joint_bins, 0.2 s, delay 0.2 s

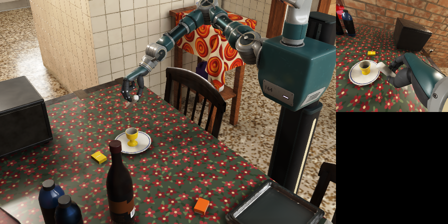R joints 54 108 -76 114 94 -17 30, 443 -432 137, 26 37 -89, 94 -32 14, 14, tips 15 32 124, 24 62 125, 6 62 125, -10 42 56, -22 42 51. Torso joints 629. Camera 1032 652 856, -49 -69 -54, -82 58 0

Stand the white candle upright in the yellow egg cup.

126 125 128 131 138 145 143 0 128 128 128 128 128 128 128 128 128 128 128 128 128 128 128 128
